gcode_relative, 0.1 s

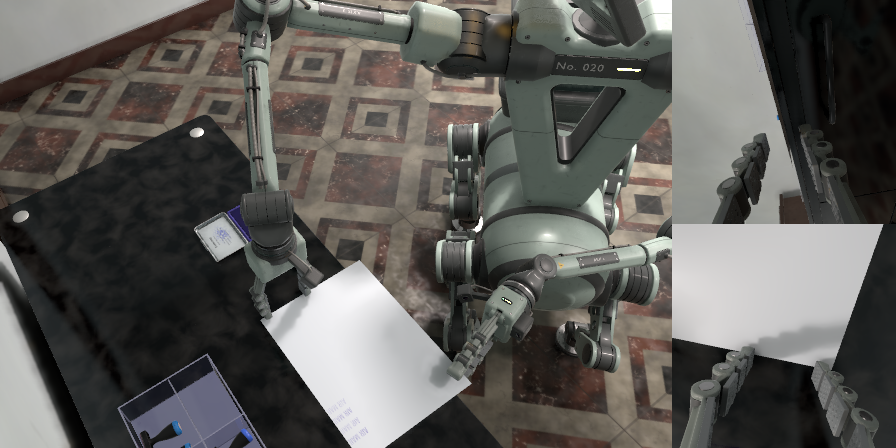R 469 -475 18, -2 -3 -100, 71 -71 0, 67. L 559 -176 3, 87 -50 0, 0 0 -100, 36. Camera 1012 -236 920, -61 -15 -77, -18 98 -6

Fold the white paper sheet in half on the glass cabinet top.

T1 G91 G1 X0.0 Y0.0 Z0.0 A0.0 B0.0 C0.0 S67.0
T2 G91 G1 X0.0 Y0.0 Z0.0 A0.0 B0.0 C0.2 S0.0
